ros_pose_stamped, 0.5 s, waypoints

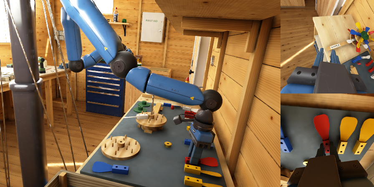R 515 -500 36, -10 3 -99, -27 -96 0, 19. L 503 372 255, 64 23 -73, 50 -85 17, 26. Base. Camera 133 -994 432, 30 91 -27, 95 -29 8
right_pose: {position: {x: 0.5155, y: -0.5001, z: 0.0355}, orientation: {x: -0.990, y: 0.135, z: 0.050, w: 0.007}}
right_gripper: {position: 0.0187}
left_pose: {position: {x: 0.5029, y: 0.3720, z: 0.2546}, orientation: {x: -0.890, y: -0.272, z: -0.366, w: 0.018}}
left_gripper: {position: 0.0259}
base: {forward: 0.0000, left: 0.0000, turn_left: 0.000}

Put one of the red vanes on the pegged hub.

right_pose: {position: {x: 0.5149, y: -0.4925, z: 0.0597}, orientation: {x: -0.989, y: 0.136, z: 0.053, w: 0.008}}
right_gripper: {position: 0.0000}
left_pose: {position: {x: 0.5043, y: 0.3708, z: 0.2542}, orientation: {x: -0.890, y: -0.271, z: -0.366, w: 0.018}}
base: {forward: 0.0003, left: 0.0001, turn_left: 0.000}
